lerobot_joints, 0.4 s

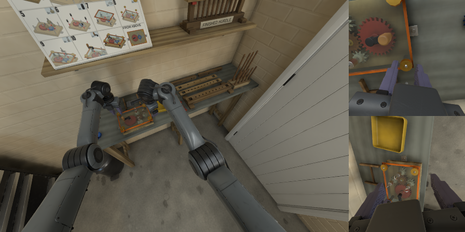R joints 62 -24 -16 44 -51 -87 134, 645 139 180, 31 15 -94, -76 -56 -33, 94. L joints 58 11 12 39 -31 -98 -158, 683 378 82, -1 1 -100, -11 99 1, 35. Torso joints 666. Base. Head 0 56. Camera 231 0 707, 56 0 -83, 0 -100 0
{"right_j1.pos": 61.6, "right_j2.pos": -23.6, "right_j3.pos": -16.2, "right_j4.pos": 43.6, "right_j5.pos": -50.8, "right_j6.pos": -86.8, "right_j7.pos": 134.4, "right_grip.pos": 100, "left_j1.pos": 57.6, "left_j2.pos": 11.4, "left_j3.pos": 11.7, "left_j4.pos": 38.6, "left_j5.pos": -31.2, "left_j6.pos": -98.2, "left_j7.pos": -158.5, "left_grip.pos": 38, "t1.pos": 665.8, "forward.pos": 0.0, "left.pos": 0.0, "turn_left.pos": 0.0, "pan.pos": -0.1, "tilt.pos": 56.0}

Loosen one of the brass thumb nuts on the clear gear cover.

{"right_j1.pos": 61.7, "right_j2.pos": -23.6, "right_j3.pos": -16.1, "right_j4.pos": 43.6, "right_j5.pos": -50.7, "right_j6.pos": -86.8, "right_j7.pos": 134.4, "right_grip.pos": 100, "left_j1.pos": 57.8, "left_j2.pos": 12.1, "left_j3.pos": 10.7, "left_j4.pos": 35.6, "left_j5.pos": -33.4, "left_j6.pos": -95.0, "left_j7.pos": -156.3, "left_grip.pos": 16, "t1.pos": 665.5, "forward.pos": -0.1, "left.pos": 0.1, "turn_left.pos": 0.0, "pan.pos": -0.1, "tilt.pos": 56.0}
